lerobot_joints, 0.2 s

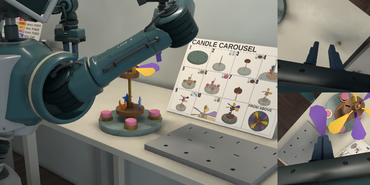R joints 127 39 -100 85 -47 110 -102, 413 -187 265, -23 11 -97, 44 90 0, 2. L joints 139 54 -116 118 -59 92 78, 360 226 176, 0 0 -100, -34 94 0, 25. Torso joints 264. Base. Camera -450 -1049 496, 64 71 -29, 74 -67 -1
{"right_j1.pos": 127.2, "right_j2.pos": 38.8, "right_j3.pos": -99.6, "right_j4.pos": 84.5, "right_j5.pos": -47.3, "right_j6.pos": 110.0, "right_j7.pos": -101.7, "right_grip.pos": 2, "left_j1.pos": 139.4, "left_j2.pos": 53.9, "left_j3.pos": -115.9, "left_j4.pos": 117.6, "left_j5.pos": -58.8, "left_j6.pos": 91.9, "left_j7.pos": 77.7, "left_grip.pos": 23, "t1.pos": 263.9, "forward.pos": 0.0, "left.pos": 0.0, "turn_left.pos": 0.0}

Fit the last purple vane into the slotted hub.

{"right_j1.pos": 130.0, "right_j2.pos": 30.4, "right_j3.pos": -101.5, "right_j4.pos": 83.3, "right_j5.pos": -43.7, "right_j6.pos": 109.7, "right_j7.pos": -116.2, "right_grip.pos": 0, "left_j1.pos": 139.3, "left_j2.pos": 53.9, "left_j3.pos": -115.9, "left_j4.pos": 117.6, "left_j5.pos": -58.8, "left_j6.pos": 91.8, "left_j7.pos": 77.7, "left_grip.pos": 23, "t1.pos": 264.0, "forward.pos": 0.0, "left.pos": 0.1, "turn_left.pos": 0.0}
